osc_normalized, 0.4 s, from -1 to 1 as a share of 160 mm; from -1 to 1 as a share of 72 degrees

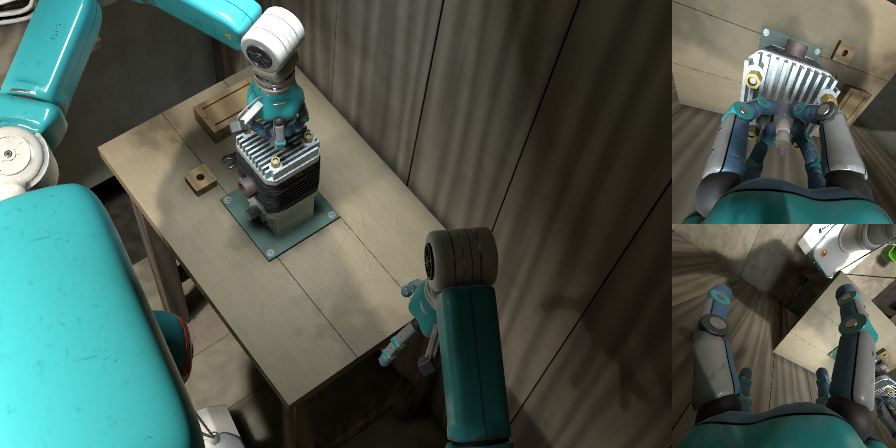R 453 -160 318, 0 0 -100, -1 100 0, 126, tips 0 -73 123, 72 0 123, 0 72 123, -72 0 123. L 428 277 239, 1 -1 -100, -95 30 -1, 20, tips 0 16 123, 18 0 123, 0 -17 123, -18 0 123. Base. Camera 94 -497 1399, 26 43 -86, 89 -45 4

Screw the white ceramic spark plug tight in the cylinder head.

[0.000, 0.000, 0.000, 0.000, 0.000, 0.000, -1.00, 0.000, 0.000, 0.000, 0.000, 0.000, 0.000, 0.000, 0.000, 0.000, 0.000, 0.000, 0.000, -0.004, 0.002, 0.002, 0.000, 0.000, 0.096, 0.56, 0.000, 0.018, 0.001, 0.009, 0.000, 0.001, 0.000, -0.015, 0.003, -0.010, 0.000, 0.000, 0.000, 0.000, 0.000]
